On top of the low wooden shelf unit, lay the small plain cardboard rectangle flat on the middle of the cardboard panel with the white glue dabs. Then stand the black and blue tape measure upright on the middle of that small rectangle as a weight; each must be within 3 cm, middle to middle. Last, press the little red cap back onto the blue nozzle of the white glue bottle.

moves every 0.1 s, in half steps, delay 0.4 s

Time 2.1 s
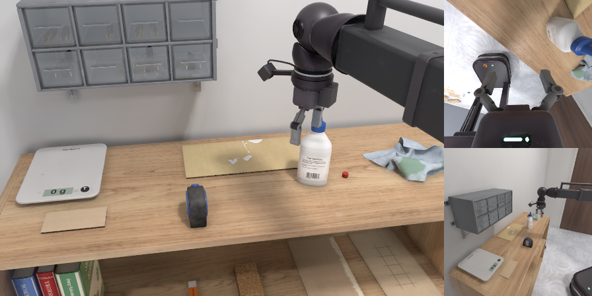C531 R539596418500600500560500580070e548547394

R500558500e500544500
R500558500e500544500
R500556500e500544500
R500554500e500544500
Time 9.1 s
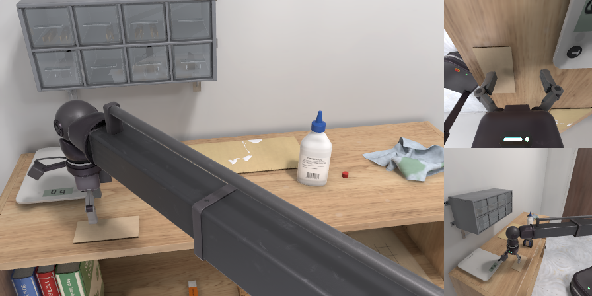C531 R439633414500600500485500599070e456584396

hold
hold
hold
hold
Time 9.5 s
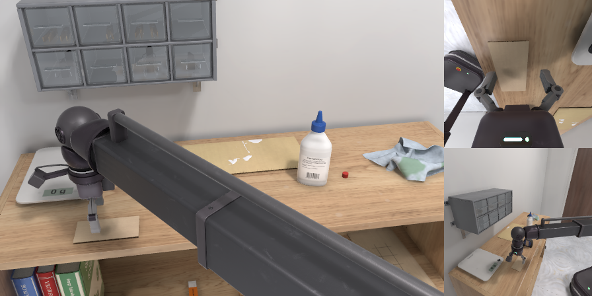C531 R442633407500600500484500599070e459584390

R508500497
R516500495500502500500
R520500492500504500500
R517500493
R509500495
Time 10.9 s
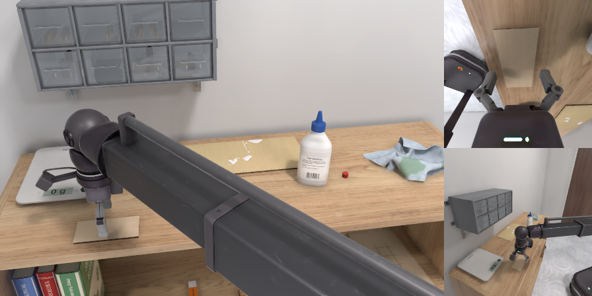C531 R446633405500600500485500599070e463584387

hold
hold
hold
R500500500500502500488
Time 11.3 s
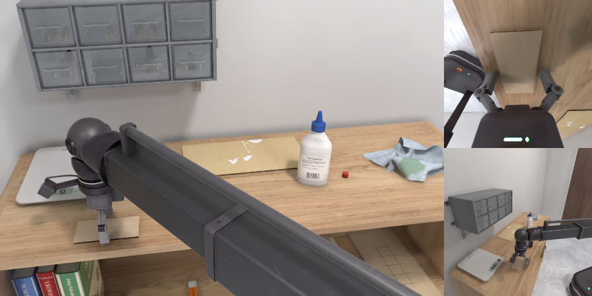C531 R446638405500600500485500599070e463589387

hold
R500500500500500500500
hold
hold
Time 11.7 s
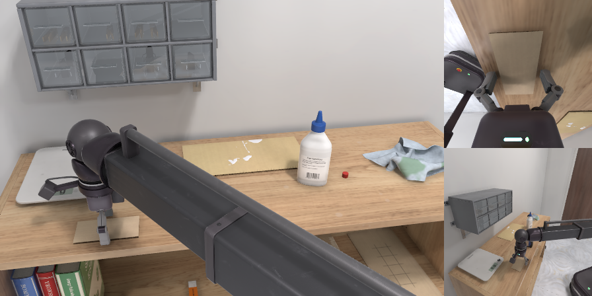C531 R446638405500600500486500599070e463589387

hold
R500498500
R500486500e499486502
R500470500e499470502
R500454500e499460502
R500444500e499456502
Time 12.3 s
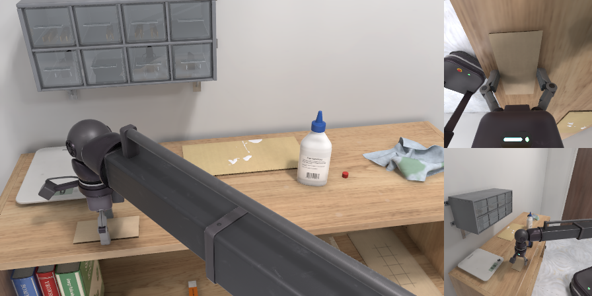C531 R446638405500600500486500599060e463589387

R500442500e499456502
R500444500e500456500
R500444500e500456500
R500446500e499456502
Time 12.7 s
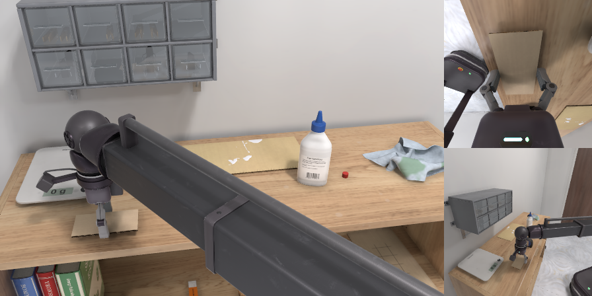C531 R446632405500600500486500599060e463584387

R500456500e500456500
R500472500e500474500
R500492500
hold
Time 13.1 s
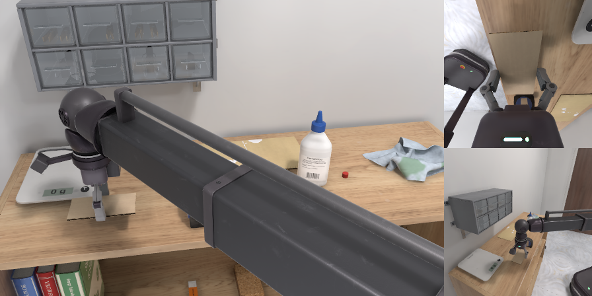C531 R446622405500600500486500599060e463573387

hold
hold
R521500508500506500500
R545500518500514500500
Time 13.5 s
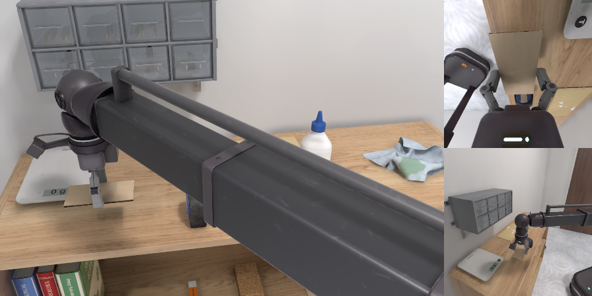C531 R446616405500600500486500599060e463567387

R571500528500524500500
R589500537500530500500
R595500543500534500500
R595500547500536500500
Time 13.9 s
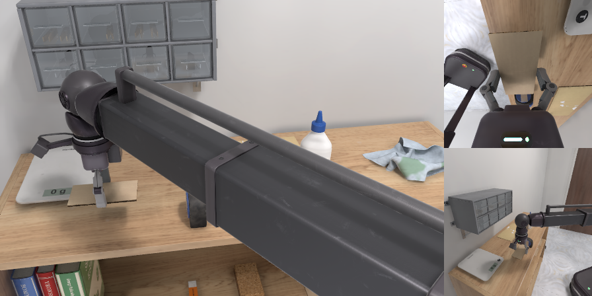C531 R449616407500600500489500599060e464568387

R591500550500536500500
R591500552500538500500
R589500555500540500500
R587500559501542498500
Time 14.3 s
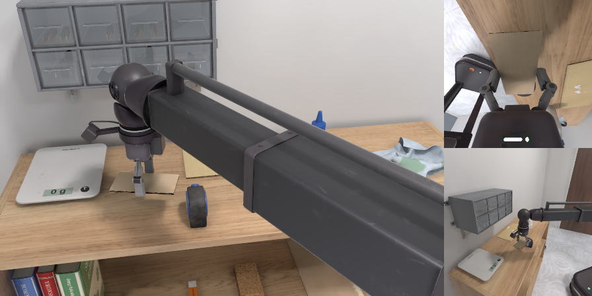C531 R468616415500600500512500599060e480568394

R584500564501544498500
R580500569500546500500
R573500574500550500500
R568500578500554500500
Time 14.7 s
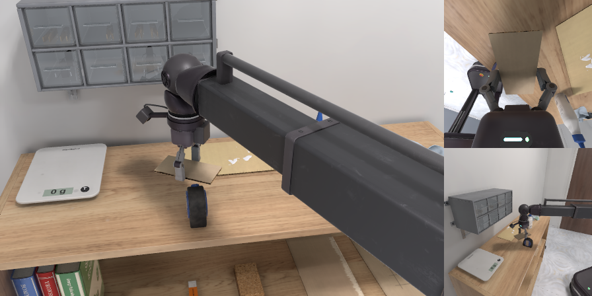C531 R487616427499600500540500592060e498568404

R558500585501556498500
R549500591501556498500
R536500594500556500500
R522500591500556500500
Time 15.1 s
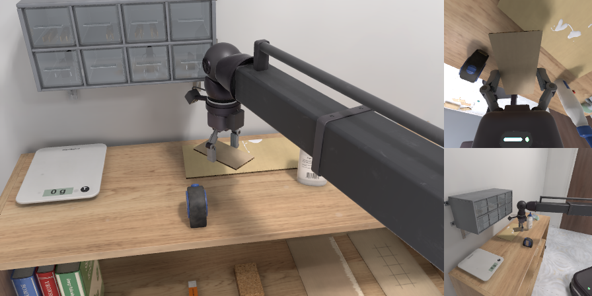C531 R504616442499600500570501571060e513568417

R511500577500546500500
R504500555500534500500
R501500530500518500500
R499500511
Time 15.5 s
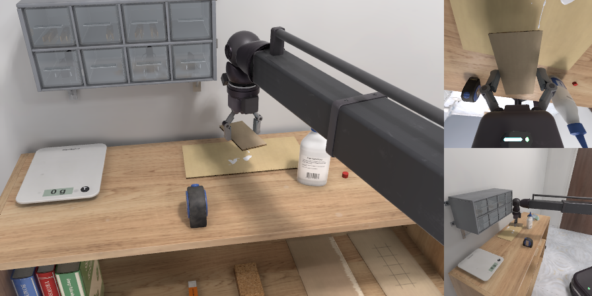C531 R513616462500600500593501536060e522568436

hold
R498500499503500499500
R500500500
R500500500500500500500
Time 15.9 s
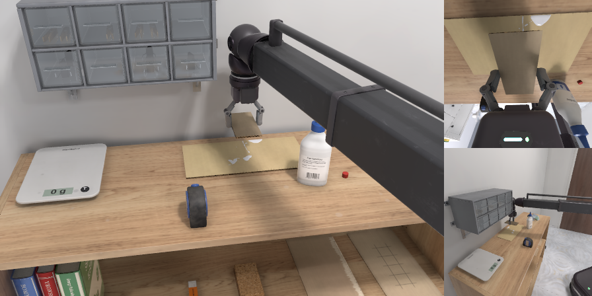C531 R514616472500600499599501516060e523568448

hold
hold
R500504500
R500516500e500516500
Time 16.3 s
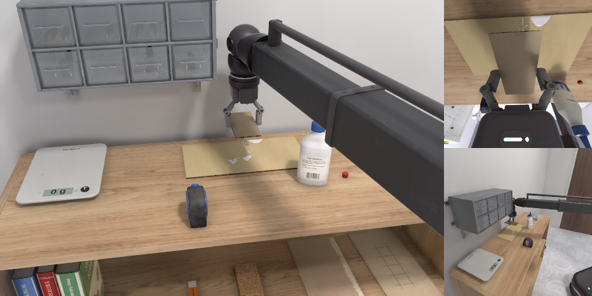C531 R514616472500600501599500515060e522568448

R500534500e500532500
R500548500e500544500
R500556500e500546500
R500558500e500544500
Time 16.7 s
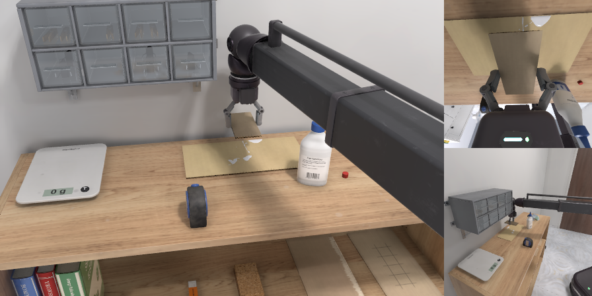C531 R514617472500600500599500515060e523568448

R500558500e500544500
R500556500e500544500
R500548500e500544500
R500532500e500532500
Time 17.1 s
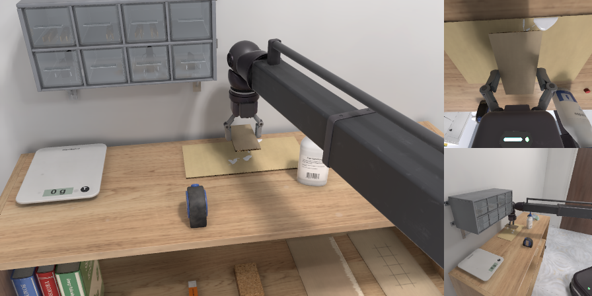C531 R514626472500600500599500516060e523576448

hold
hold
hold
hold
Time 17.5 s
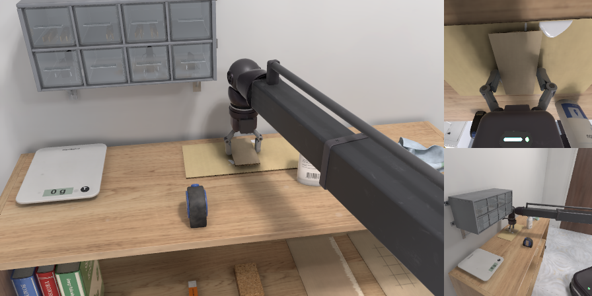C531 R514636472500600500599500516060e523586448

R500500500500500500510
hold
hold
hold
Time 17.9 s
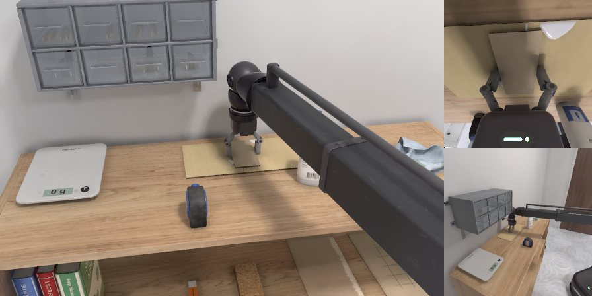C531 R514637472500600500599500516060e523588448

hold
hold
R500496500
R500484500e500484500
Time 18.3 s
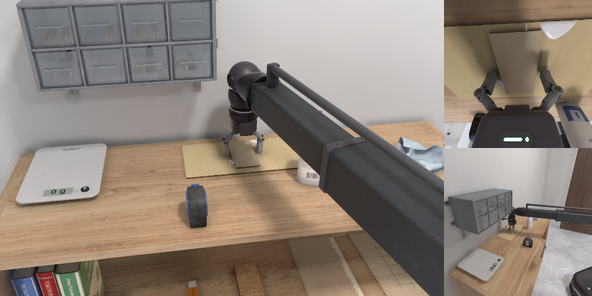C531 R514637472500600500599500516070e523588448

R500468500e500468500
R500452500e500458500
R500442500e500456500
R500442500e500456500
R500442500e500456500
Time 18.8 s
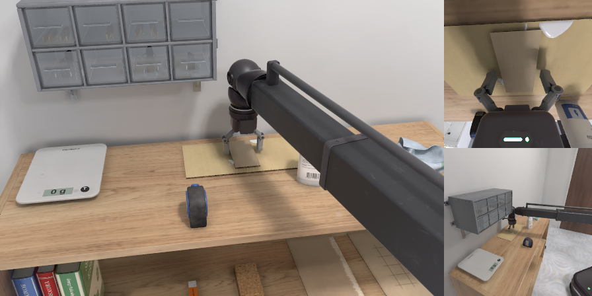C531 R514635472500600500599500516070e523587448

R500442500e500456500
R500448500e500456500
R500464500e500464500
hold
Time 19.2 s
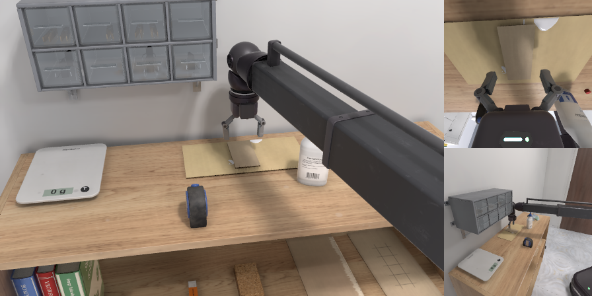C531 R514625472500600500599500516070e523577448

R500498500
hold
hold
hold
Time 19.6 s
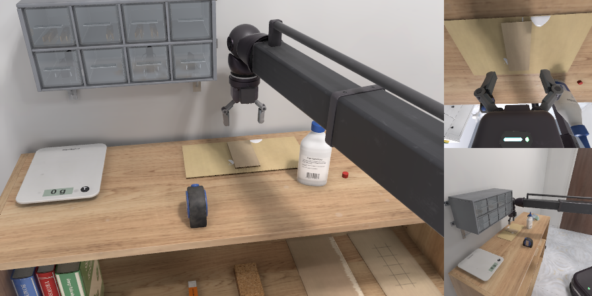C531 R514616472500600500599500516070e523568448

R502498479
R503498453
R502498423500502500500
R499500408
R490500399
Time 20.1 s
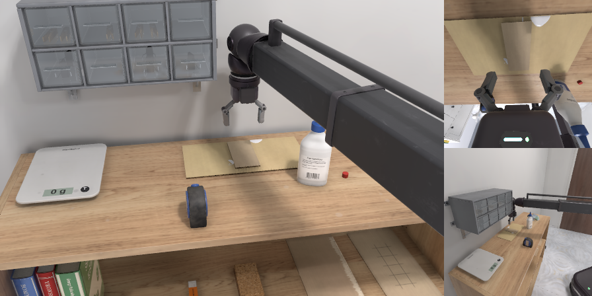C531 R514616472500600500599500516070e523567448

R480500401
R470500403500502500500
R461500407
R450500413
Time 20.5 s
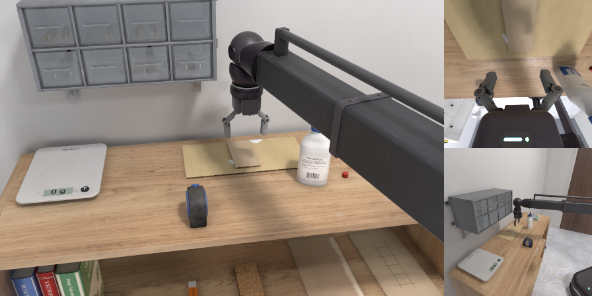C531 R514616455500600500599500515070e524567434

R441500417
R433500424498502499500
R431500432
R438500449
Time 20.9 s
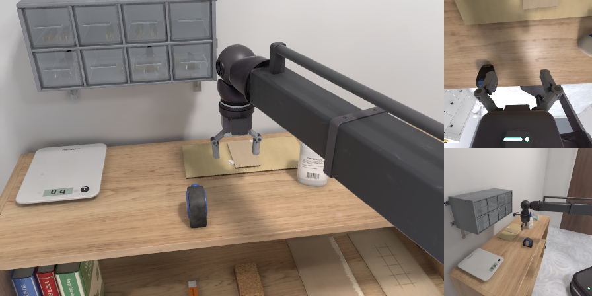C531 R507616434500600501599500514070e519567413

R454500466
R475500483
R490500493
R498500499
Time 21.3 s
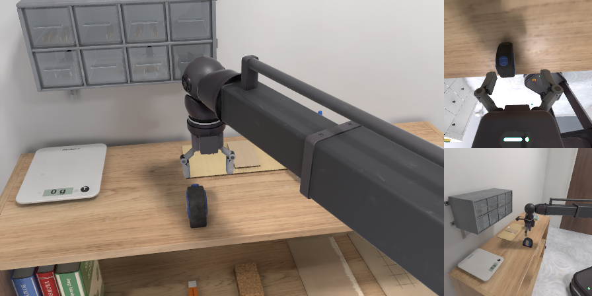C531 R493616418501600500599499513070e507567398

hold
hold
R500506500
R500518500e502518501
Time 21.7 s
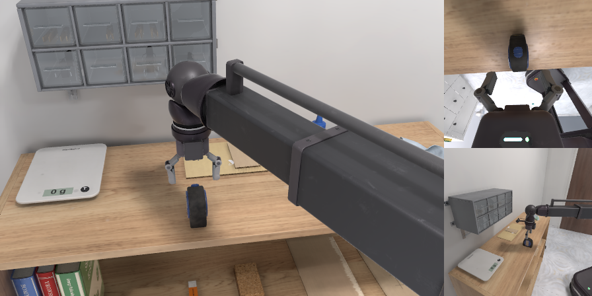C531 R488616414500600500599500513070e502567393

R500534500e502532501
R500546500e502542501
R500552500e502546501
R500550500e502544501
R500538500e502538501
R500522500e502522501
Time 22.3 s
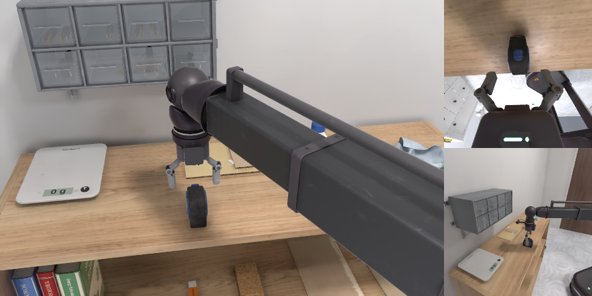C531 R488620414500600500599500513070e502571393

hold
hold
R500498500500500500460
R499498502500500500460
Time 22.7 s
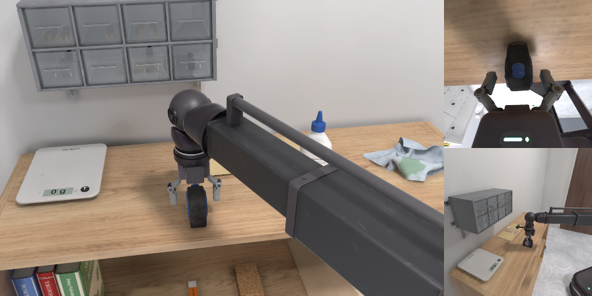C531 R488630414500600500599500513070e502581393

R500498500500500500460
R500500500
hold
hold
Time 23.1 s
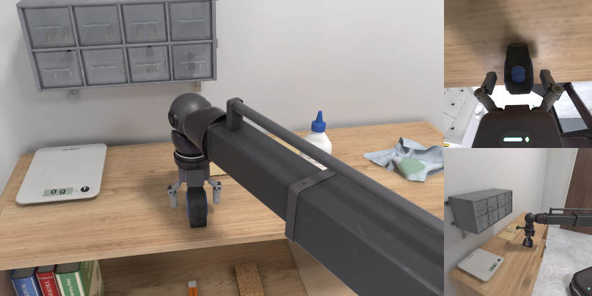C531 R488630414500600500599500513070e502581393

R500500500500500500462
hold
hold
hold
